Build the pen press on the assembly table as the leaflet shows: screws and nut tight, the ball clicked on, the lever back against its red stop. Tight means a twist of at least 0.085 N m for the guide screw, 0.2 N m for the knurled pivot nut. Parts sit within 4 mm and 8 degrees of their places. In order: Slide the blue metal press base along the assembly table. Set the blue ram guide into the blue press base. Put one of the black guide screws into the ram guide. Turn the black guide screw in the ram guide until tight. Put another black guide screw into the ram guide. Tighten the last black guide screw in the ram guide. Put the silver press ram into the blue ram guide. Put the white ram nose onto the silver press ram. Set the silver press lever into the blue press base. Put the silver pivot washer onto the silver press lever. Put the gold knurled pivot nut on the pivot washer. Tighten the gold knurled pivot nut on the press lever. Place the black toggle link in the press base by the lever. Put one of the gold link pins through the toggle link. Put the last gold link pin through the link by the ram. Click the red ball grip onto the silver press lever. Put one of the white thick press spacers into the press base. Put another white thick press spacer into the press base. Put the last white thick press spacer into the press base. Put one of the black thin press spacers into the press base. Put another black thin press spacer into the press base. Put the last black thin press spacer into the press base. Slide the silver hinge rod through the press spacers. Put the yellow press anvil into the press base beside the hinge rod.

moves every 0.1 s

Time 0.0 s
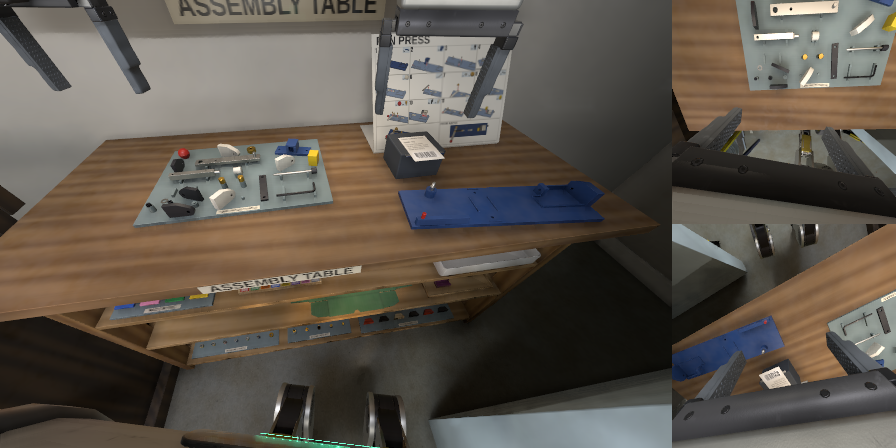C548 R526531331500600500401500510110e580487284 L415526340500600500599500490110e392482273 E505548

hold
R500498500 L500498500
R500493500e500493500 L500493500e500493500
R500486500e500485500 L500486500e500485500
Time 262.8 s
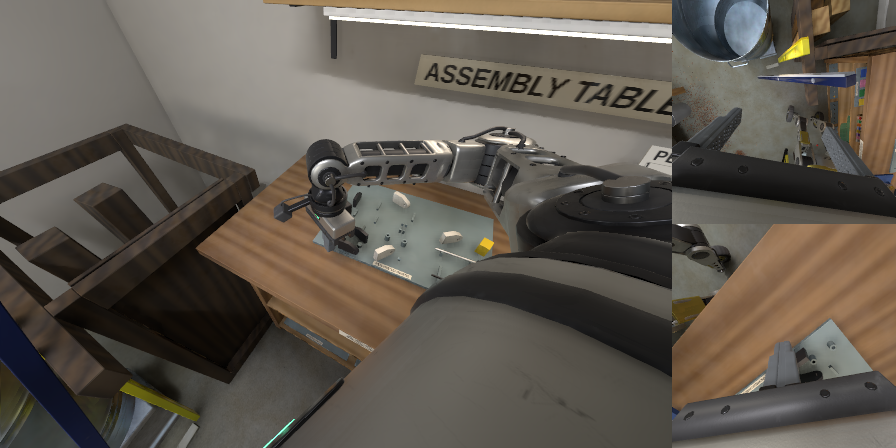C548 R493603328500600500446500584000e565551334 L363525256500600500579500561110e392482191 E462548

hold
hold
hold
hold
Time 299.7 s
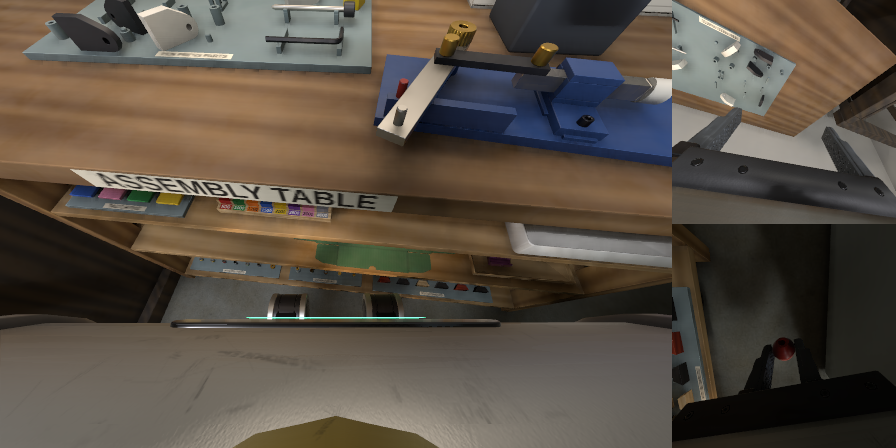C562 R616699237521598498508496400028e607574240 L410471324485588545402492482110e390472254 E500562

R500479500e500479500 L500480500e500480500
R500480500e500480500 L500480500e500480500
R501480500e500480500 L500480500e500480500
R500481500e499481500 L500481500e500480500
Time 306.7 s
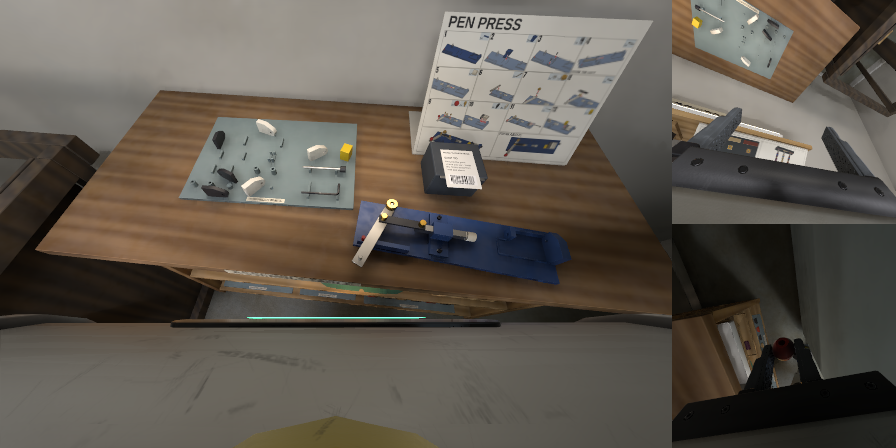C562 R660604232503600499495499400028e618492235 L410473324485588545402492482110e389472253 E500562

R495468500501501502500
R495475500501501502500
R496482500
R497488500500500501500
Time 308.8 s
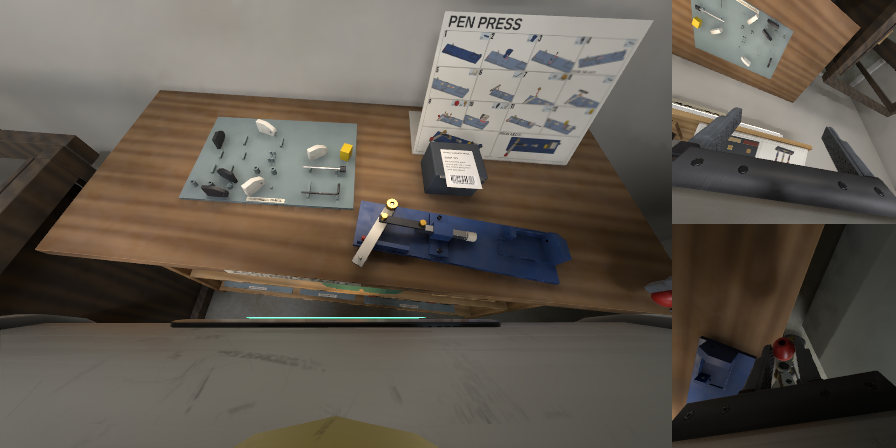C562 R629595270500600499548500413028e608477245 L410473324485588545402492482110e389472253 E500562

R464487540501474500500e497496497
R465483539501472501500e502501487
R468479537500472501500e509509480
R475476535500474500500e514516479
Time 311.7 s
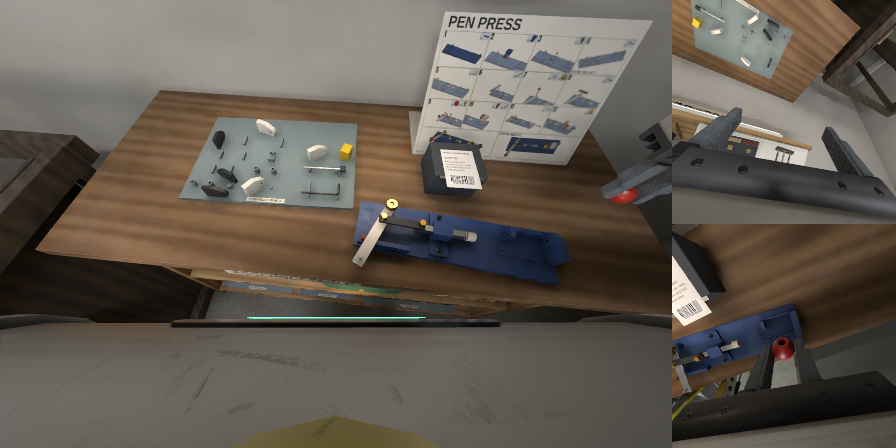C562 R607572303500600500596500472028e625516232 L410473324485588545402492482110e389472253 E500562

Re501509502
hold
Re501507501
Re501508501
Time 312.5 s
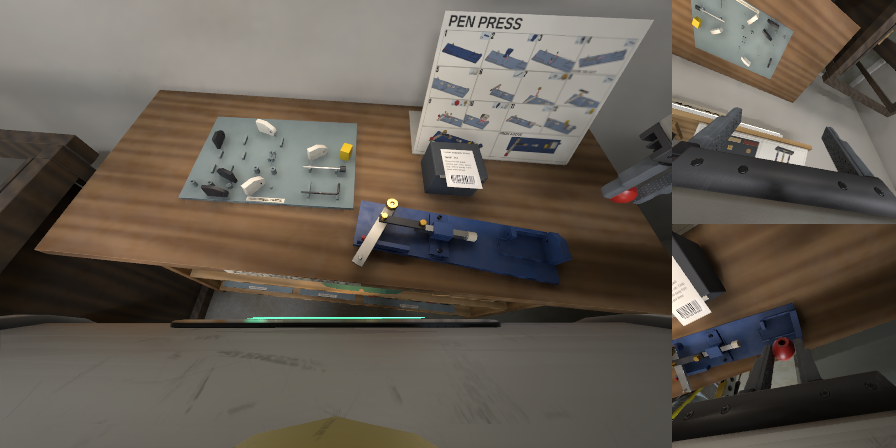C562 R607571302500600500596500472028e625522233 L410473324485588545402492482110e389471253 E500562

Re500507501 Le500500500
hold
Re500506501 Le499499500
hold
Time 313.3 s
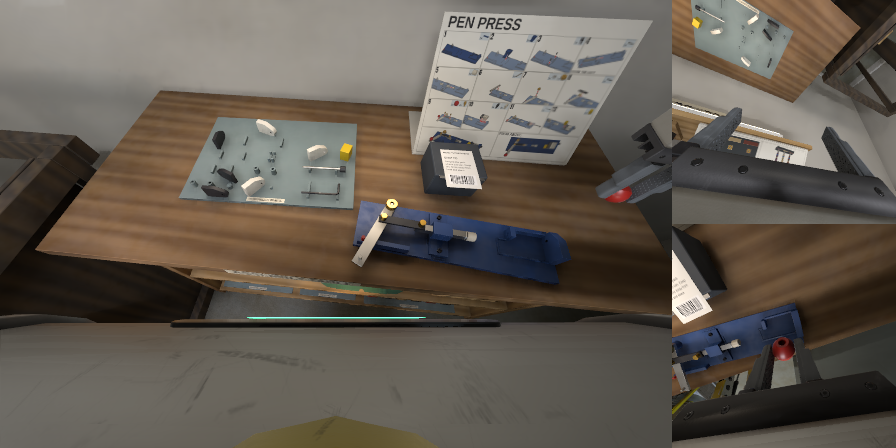C562 R605573304501600499597499477028e625527235 L410473324485588545402492482110e389472253 E500562

R475505513496486497500
R472506514495484497500
R471507515495483497500
R471506515495483497500e492487538
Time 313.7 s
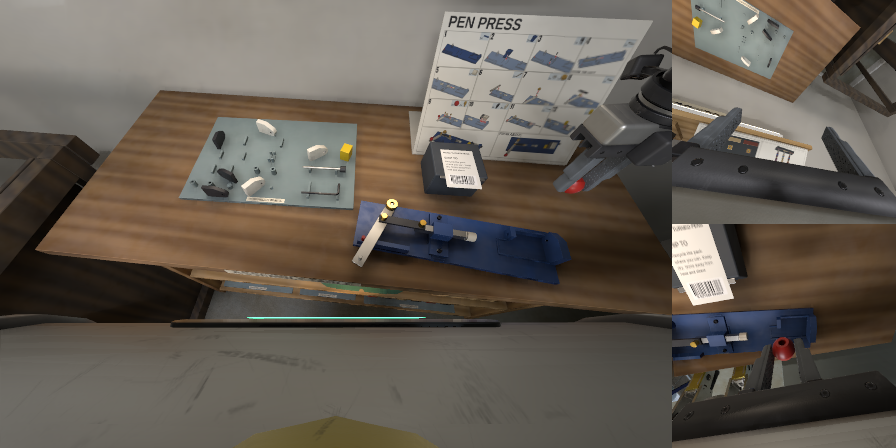C562 R593576310507599492600493502028e625523250 L410473324485588545402492482110e389472253 E500562

R471506515495483496500e491484538
R472505516496484496500e488485538
R472506516496484497500
R472506516495483497500
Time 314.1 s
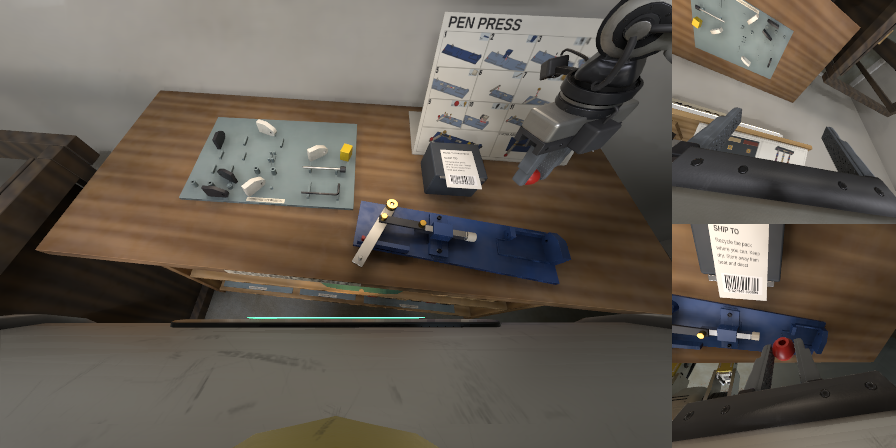C562 R580578317516598488595488528028e619517267 L410473324485588545402492482110e389472253 E500562

R472506516495483497500
R471506515496483497500
R471506515496483497500
R472506516495484496500
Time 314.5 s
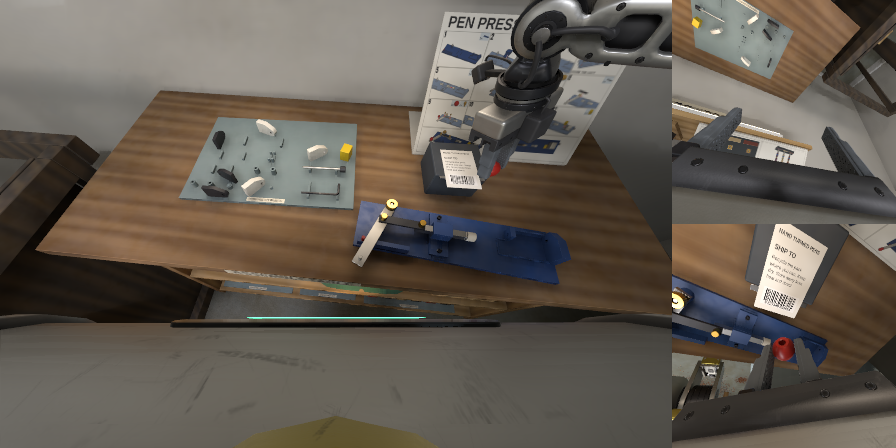C562 R568581324524596485584487552028e609514284 L410473324485588545402492482110e389472253 E500562

R472506516495484496500e468496533
R472506516496483497500
R472506516496483497500
R472506516495483497500
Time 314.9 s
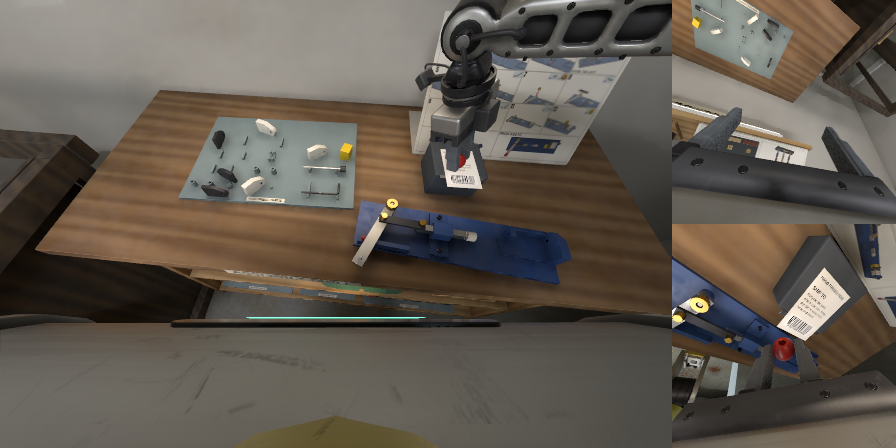C562 R555583331533593485567487573028e595514297 L410473324485588545402492482110e389472253 E500562

R472506517495483497500
R471507517496484496500
R470509515496484496500
R470511514495483497500
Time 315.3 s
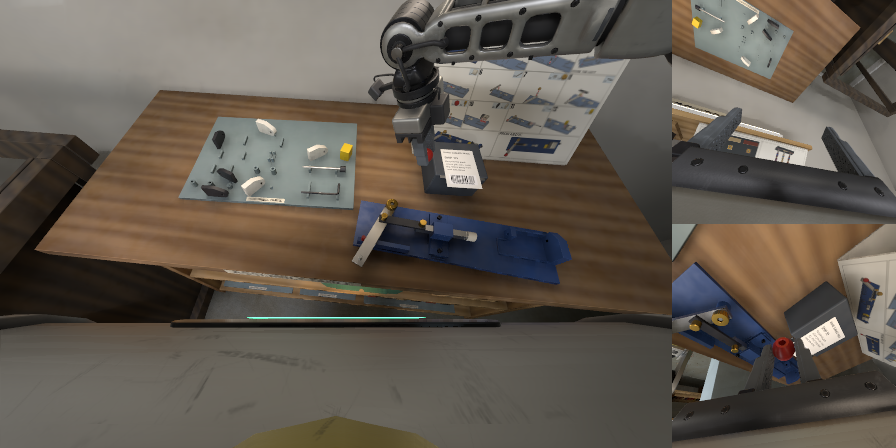C562 R542587339542590488546490588028e579516307 L410473324485588545402492482110e389472253 E500562

R469515514495483497500
R468518514496483497500
R467521512496484497500
R467523511496485497500
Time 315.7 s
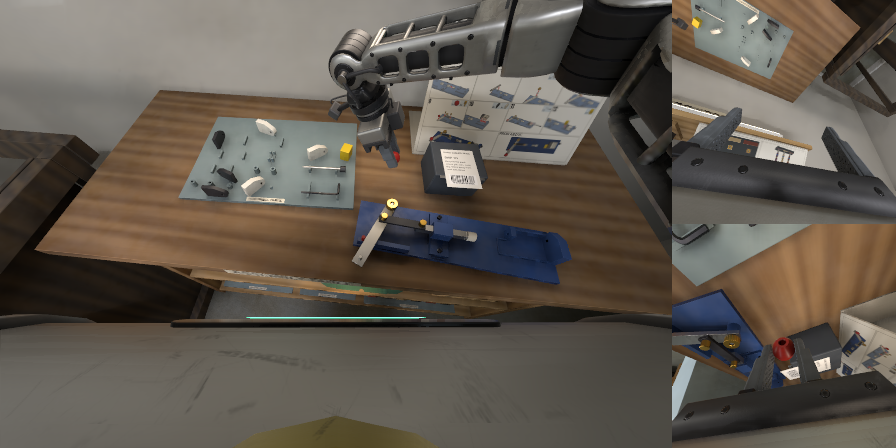C562 R528596344549587492522496597028e561522312 L410473324485588545402492482110e389472253 E500562

R469524509497485497500
R471525508497486497500
R479525506498490498500
R490523503
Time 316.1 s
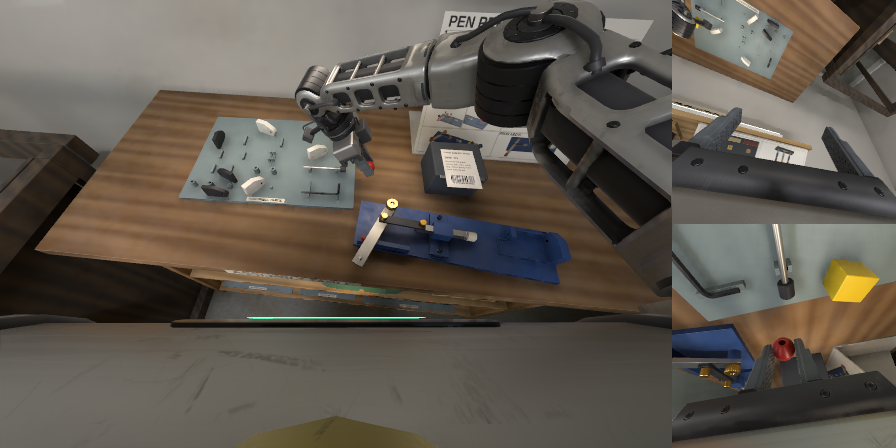C562 R517606348553585498505500600028e544531312 L410473324485588545402492482110e389472253 E500562

R497516501500499500500
R500507501
hold
hold
R500501500
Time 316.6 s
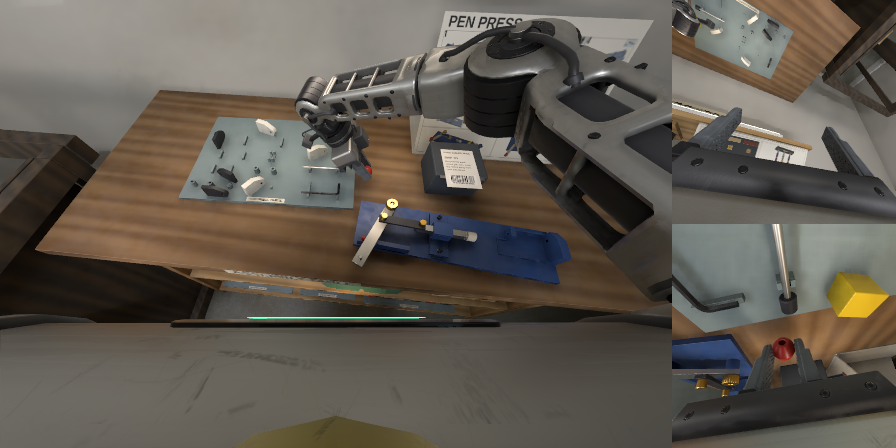C562 R517609348553585498504500600028e542534312 L410473324485588545402492482110e389472253 E500562

R501506500500500501500
R501512499
R500512499
R499508500
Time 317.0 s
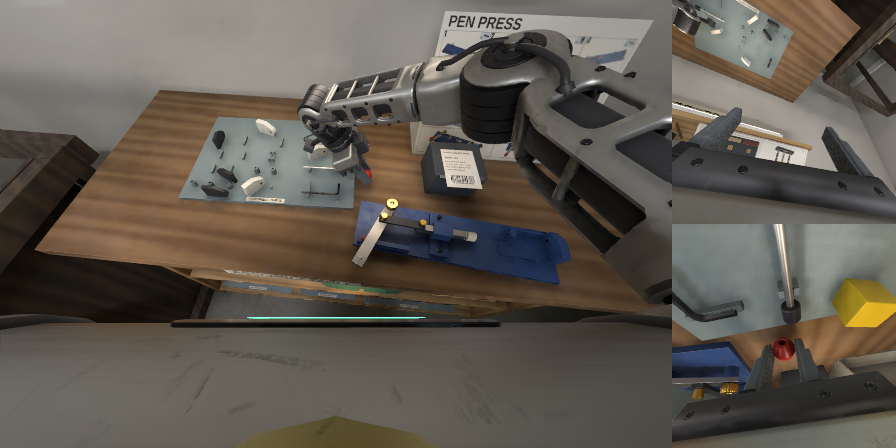C562 R517613348553585498504500600028e542536312 L410473324485588545402492482110e389472253 E500562

R500505500
R500504500
hold
R500501500500500500510
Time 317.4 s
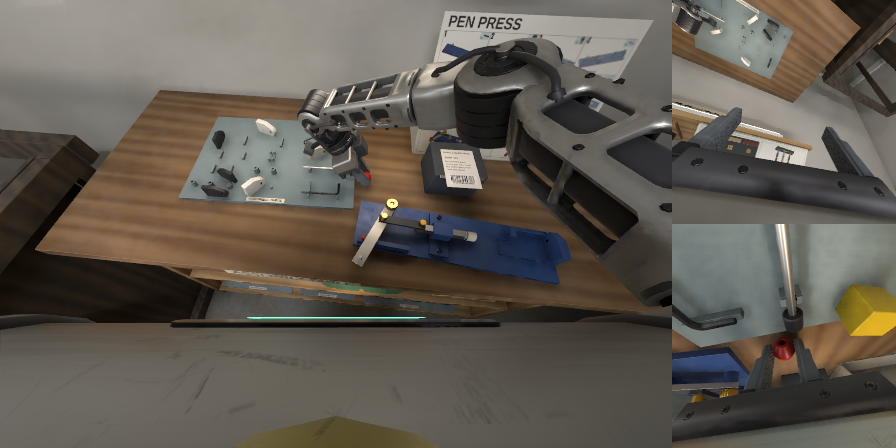C562 R517615348553585498504500600028e541537311 L410473324485588545402492482110e389472253 E500562

hold
hold
hold
hold
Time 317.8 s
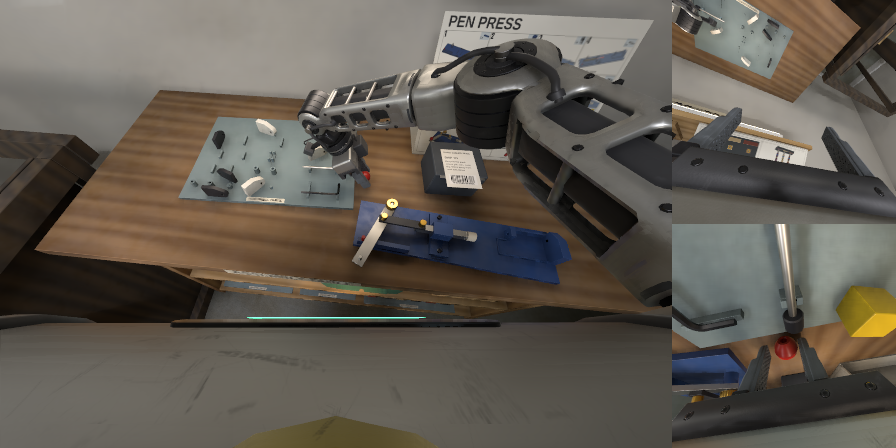C562 R517615348553585498504500600038e541537311 L410473324485588545402492482110e389472253 E500562

hold
R499500502500501508504
R497499503500501517500
R498499502501501520500
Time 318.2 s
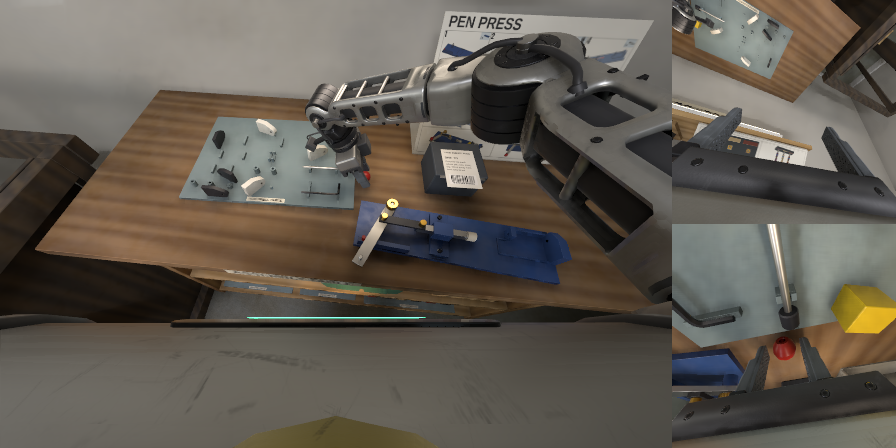C562 R516615348542591498505500600042e548536312 L410473324485588545402492482110e389472253 E500562

R499499500501501520500
R499499500501500519500
R499499500501500519500
R499500500501500520500
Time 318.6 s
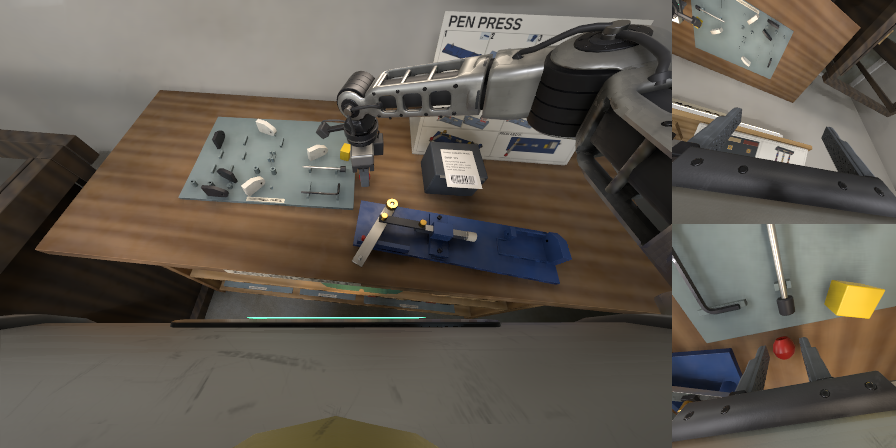C562 R516615348513599500506500600042e564534311 L410473324485588545402492482110e389472253 E500562

R499501500501500520500
R499501500500500519500
R500500500500500519500
R500500500501500519500
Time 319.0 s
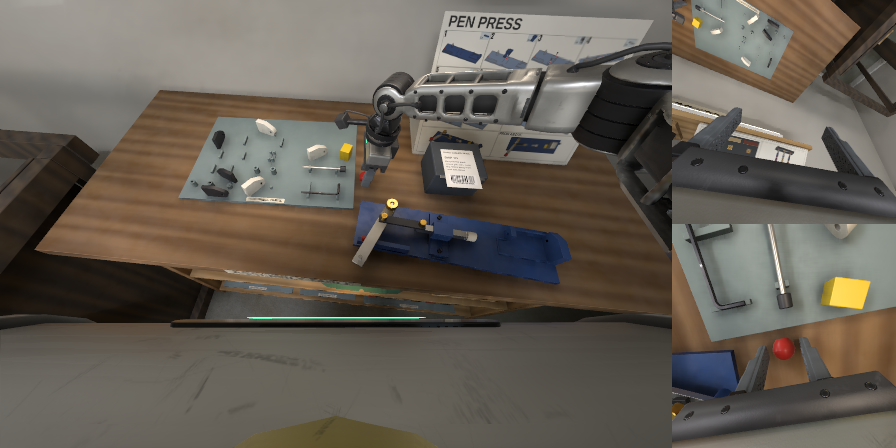C562 R515615349483599501506500600042e579538306 L410473324485588545402492482110e389472253 E500562

R499500500501500520500
R499500500501500520500
R499500500501500519500
R499501500500500519500
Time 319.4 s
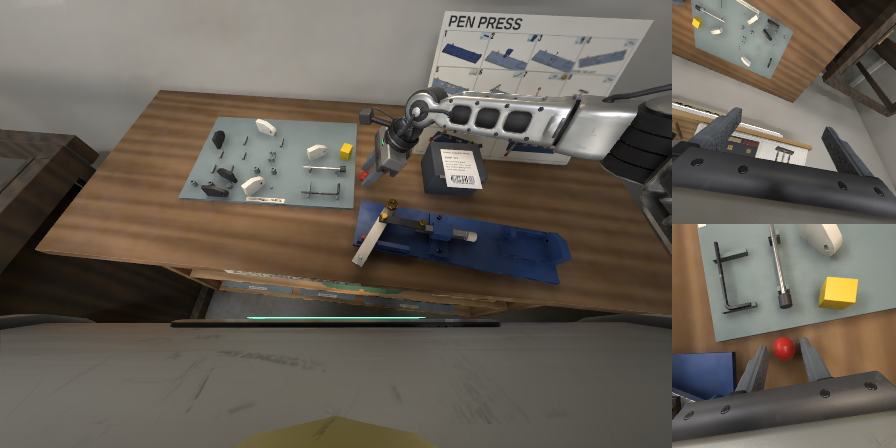C562 R515615348455589503506500600042e589544299 L410473324485588545402492482110e389472253 E500562

R499501500500500520500
R500501500501500520500
R500501500501500518500
R500501500501500511500
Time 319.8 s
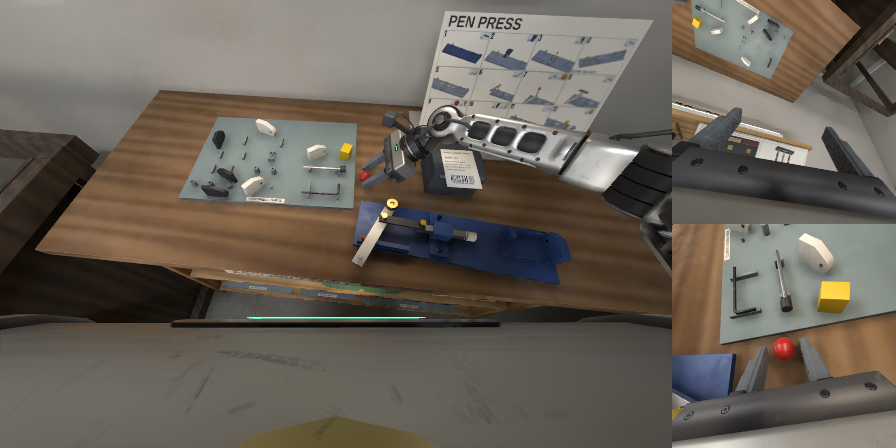C562 R515615349431573504506500600042e594553292 L410473324485588545402492482110e389472253 E500562

hold
hold
hold
R500500500500500500460
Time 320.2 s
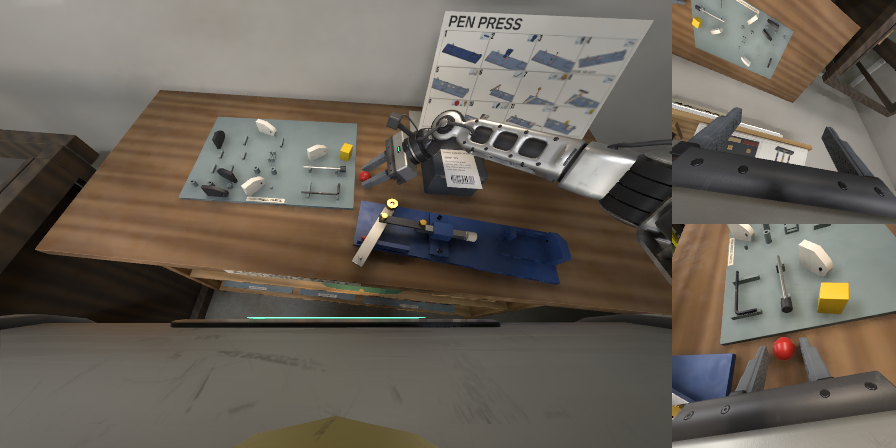C562 R515615349429570504506500600042e595554291 L410473324485588545402492482110e389472253 E500562

R500500500500500500460
R500500500500500500471
hold
R500498499
R499489496500501497500e505487502
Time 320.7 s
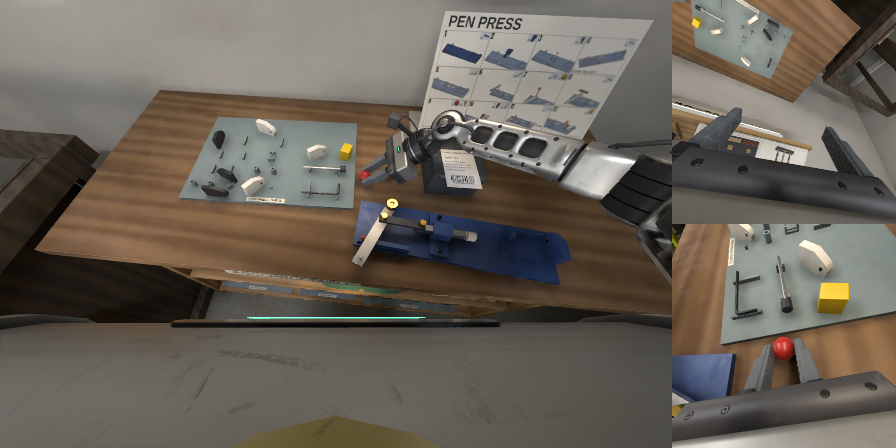C562 R515615348429570504506500600028e595554291 L410473324485588545402492482110e389472253 E500562

R499479492499502494500e509477504
R499474485498503489500
R498474479498505485500
R498474476498506484500
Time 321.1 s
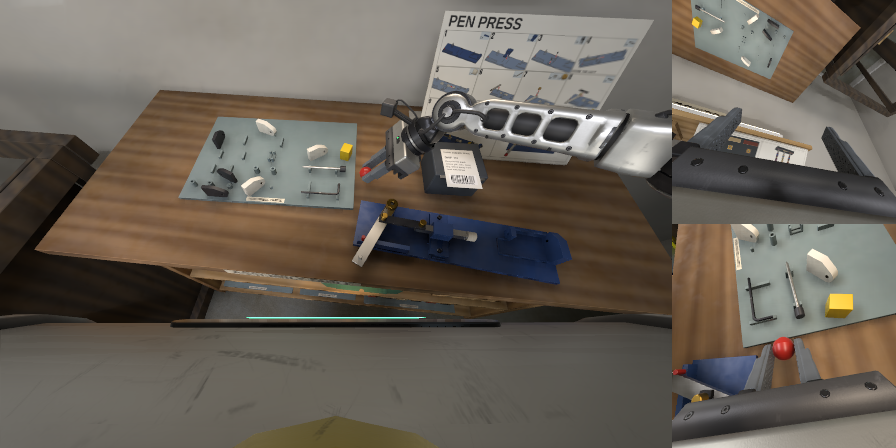C562 R514604342441581506511500599028e599541293 L410473324485588545402492482110e389472253 E500562

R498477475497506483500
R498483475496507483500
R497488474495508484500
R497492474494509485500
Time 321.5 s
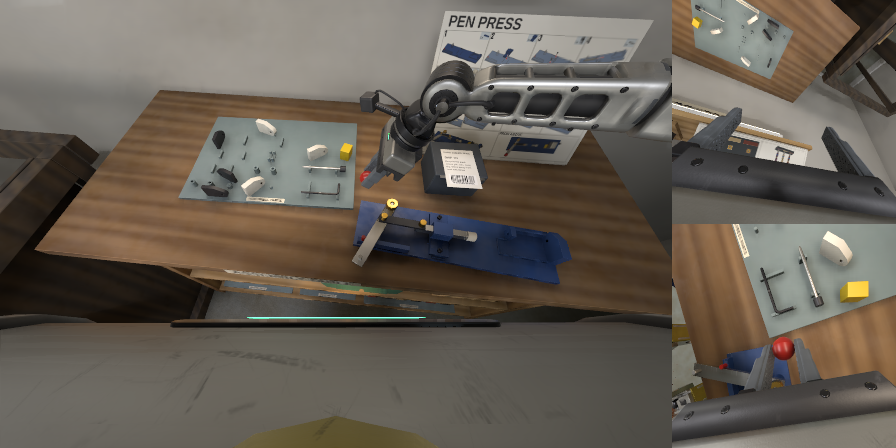C562 R513596331464593507522501598028e597530297 L410473324485588545402492482110e389472253 E500562

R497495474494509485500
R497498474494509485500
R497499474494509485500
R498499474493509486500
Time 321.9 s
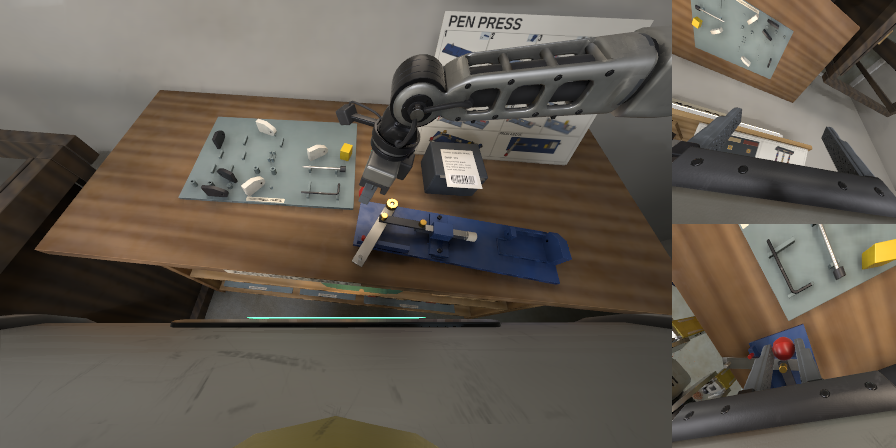C562 R512595319486599502536503593029e588526303 L410473324485588545402492482110e389472253 E500562

R498499473493509486500
R497499473494509485500
R497498473494509485500
R497498473494509486500
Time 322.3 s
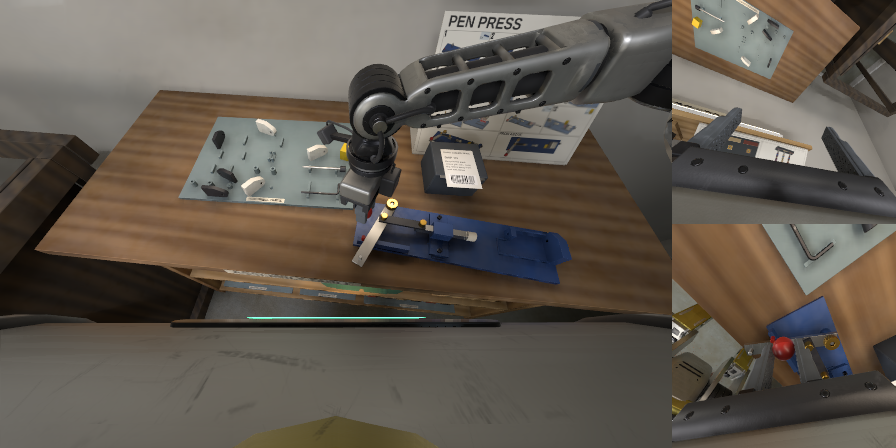C562 R511594307508599492549503587028e576524309 L410473324485588545402492482110e389472253 E500562

R497500473494509486500
R497504473493508486500e470502508
R497508473492508487500e472505506
R497510476492507489500
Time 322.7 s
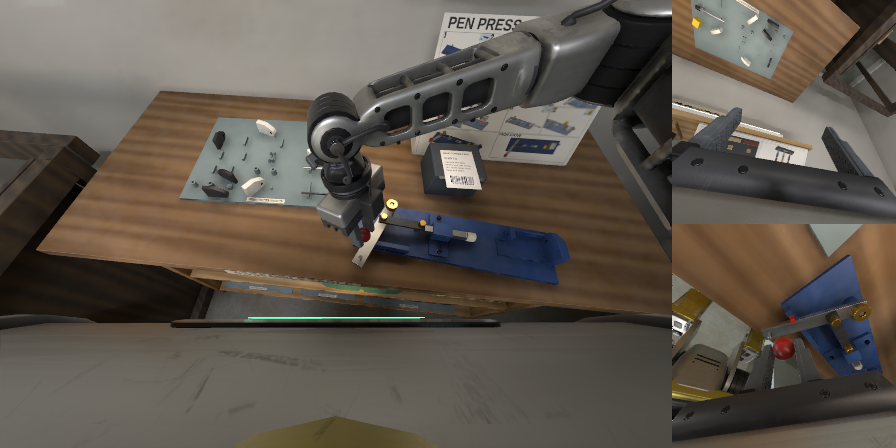C562 R509596296527594480560500580028e564525312 L410473324485588545402492482110e389472253 E500562

R498510480493506491500
R499507488496503495500
hold
hold
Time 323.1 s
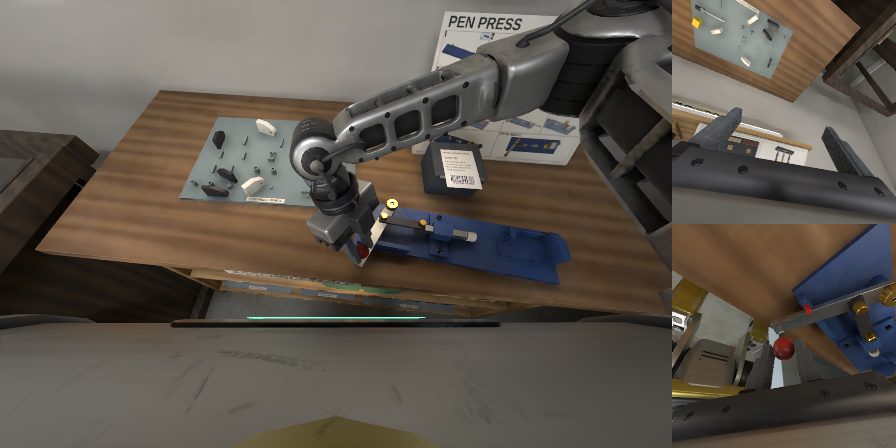C562 R508599290533590472564500576028e559528313 L410473324485588545402492482110e389472253 E500562

hold
R500501500
R500503500
R500506500500501500500
R500508500
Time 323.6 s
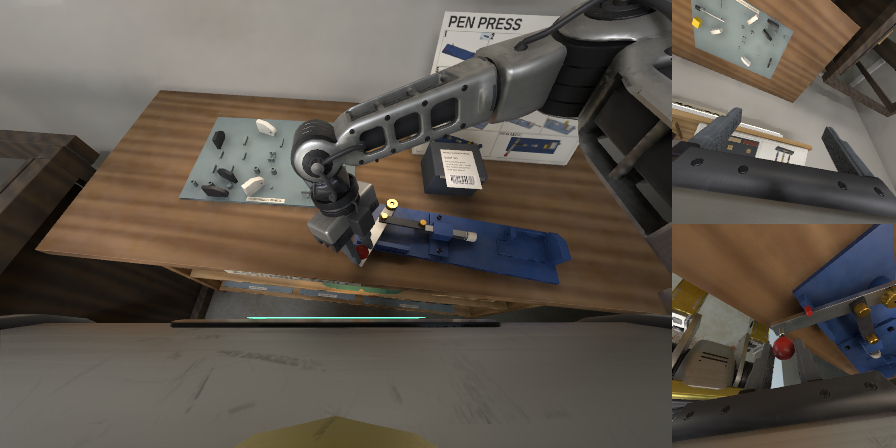C562 R508600290533590472565500576028e559529313 L410473324485588545402492482110e389472253 E500562

R500507500
R500505500
R500505500
R500505500
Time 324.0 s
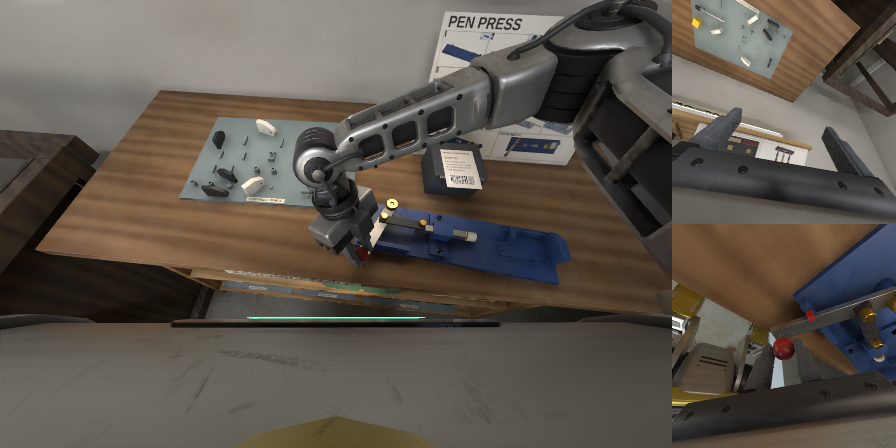C562 R509603290533590472565500576028e558530312 L410473324485588545402492482110e389472253 E500562

hold
hold
hold
R500505500
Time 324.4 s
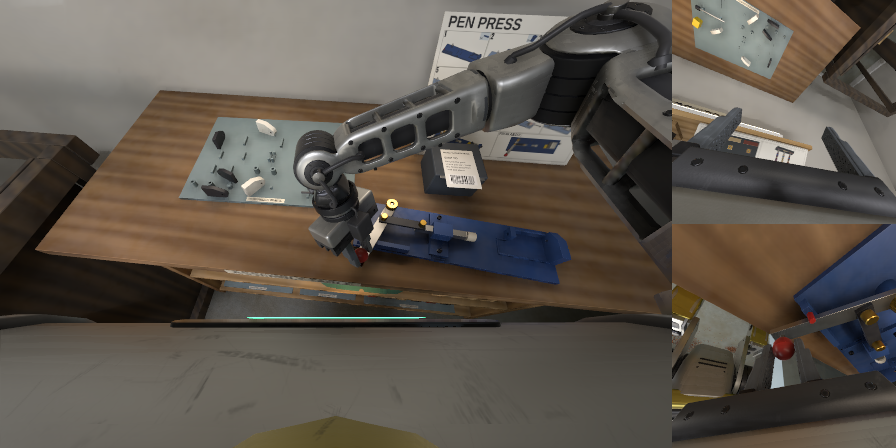C562 R509604290533590472565500576028e558531312 L410473324485588545402492482110e389472253 E500562

R500510500
R501512499
R501513499
R502513499
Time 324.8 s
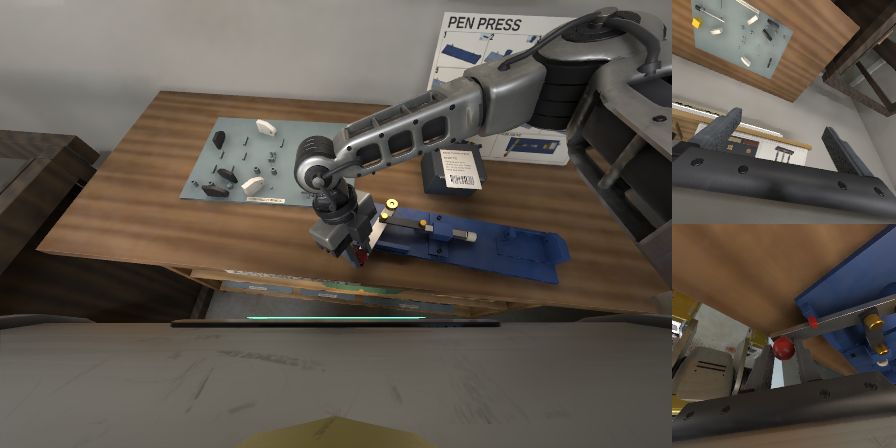C562 R509606290534590472565500576029e558532313 L410473324485588545402492482110e389472254 E500562

R501511499
R501505499
R500501500
R500496500
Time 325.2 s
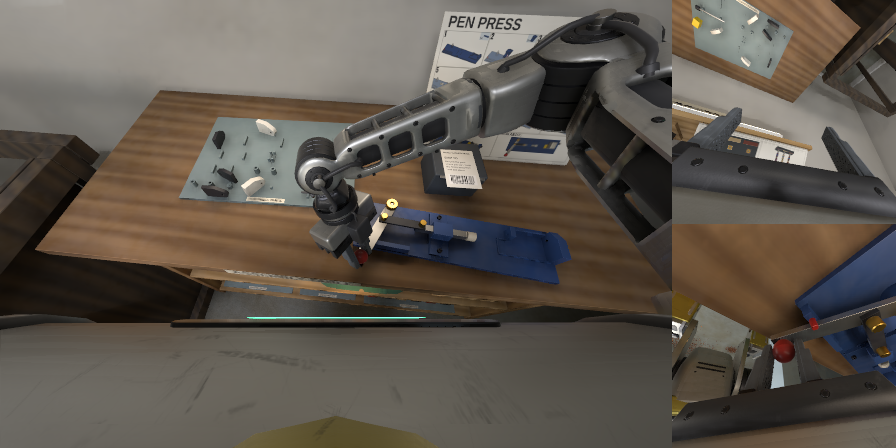C562 R509607290533590471565500576028e558532312 L410473324485588545402492482110e389472253 E500562

R500493500
R500493500
hold
hold
R499499500
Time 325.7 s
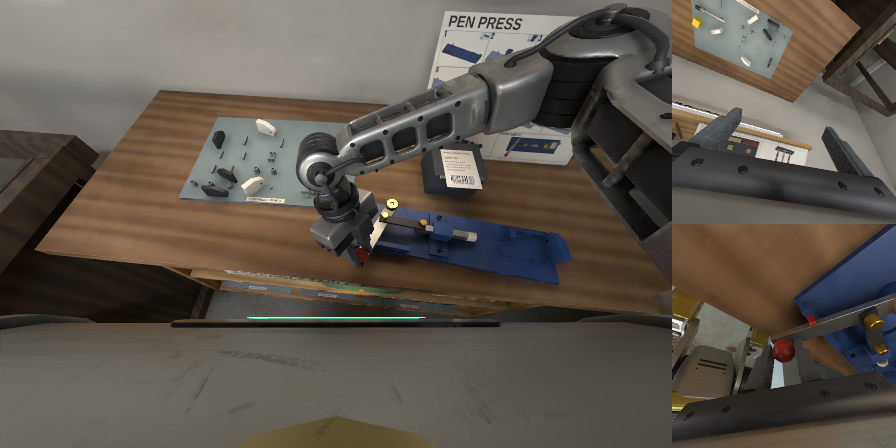C562 R509605290532590471565501576028e559532312 L410473324485588544402492482110e389472253 E500562

R499501500
R499503500
R499504500
hold
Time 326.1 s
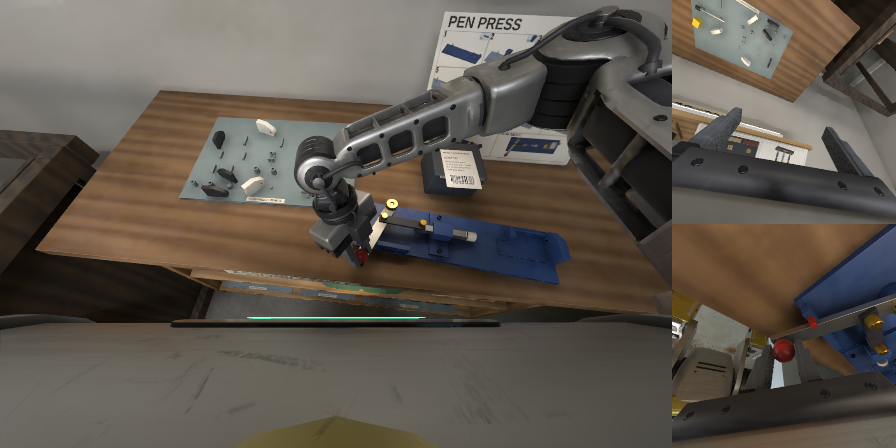C562 R509606290534590472565499576028e558532312 L410473324485588545402492482110e389472253 E500562

hold
hold
R499500501499500501514
hold
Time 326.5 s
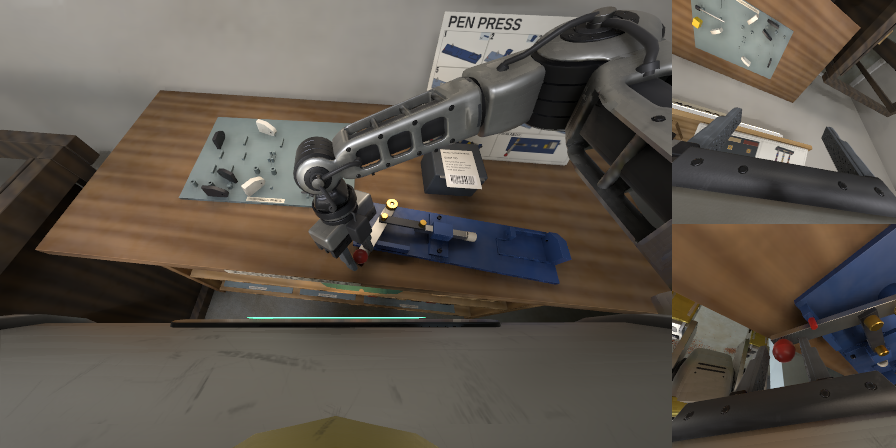C562 R508606290533590472565499576042e557532312 L410473324485588545402492482110e389472253 E500562

hold
hold
R500494500500501501500
R501482501
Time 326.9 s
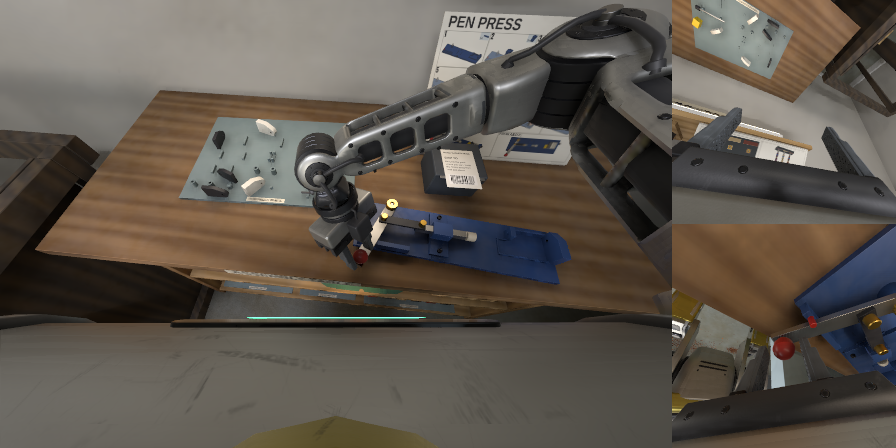C562 R508604290532590472566500575042e558532312 L410473324485588545402492482110e389472253 E500562

R506478506502505501500
R512484514505512502500
R517490521508518502500
R521493526509522503500
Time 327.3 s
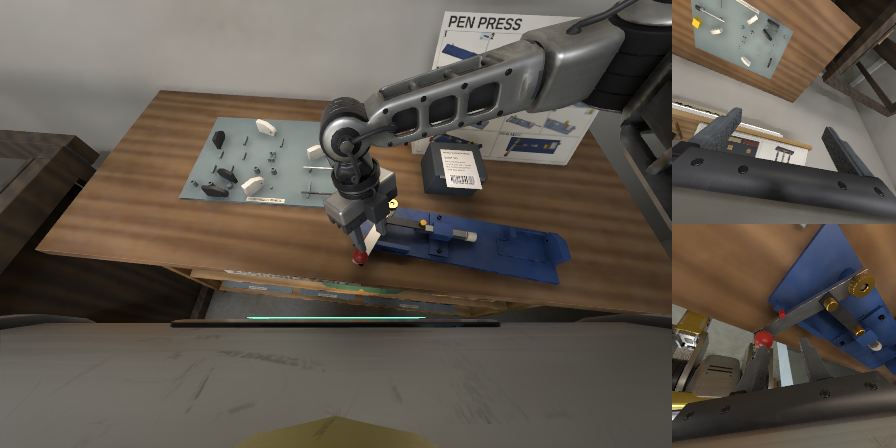C562 R514597297524594474580496560042e568526311 L410473324485588545402492482110e389472253 E500562

R523494528510523504500
R523494528510524504500
R523494528510524503500
R523494529510523503500
